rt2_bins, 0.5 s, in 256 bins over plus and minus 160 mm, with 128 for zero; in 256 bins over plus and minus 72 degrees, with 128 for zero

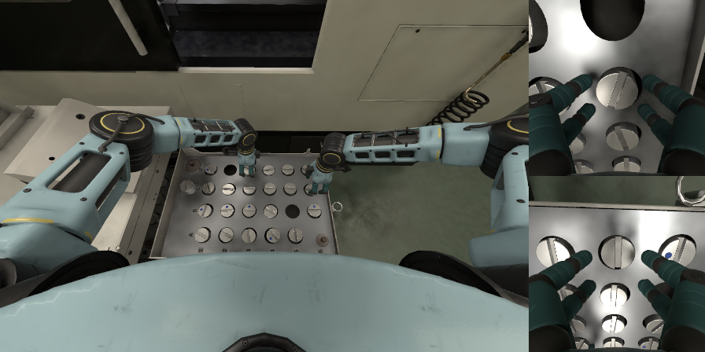R 407 -191 86, 0 0 -100, -100 -3 0, 50, tips 19 -33 131, 19 33 131, -19 33 131, -19 -33 131. L 497 65 49, -1 0 -100, 99 -11 -1, 50, tips 19 33 131, 19 -33 131, -19 -33 131, -19 33 131. Base. Head 0 62. Camera 118 -1 698, 47 0 -88, 0 -100 0

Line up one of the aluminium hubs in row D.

0 128 128 129 128 128 128 139 128 128 128 128 128 128 128 128 128 128 128 128 128 128 125 128 128 128 140 128 128 128 128 128 128 128 128 128 128 128 128 128 128 128 128 128
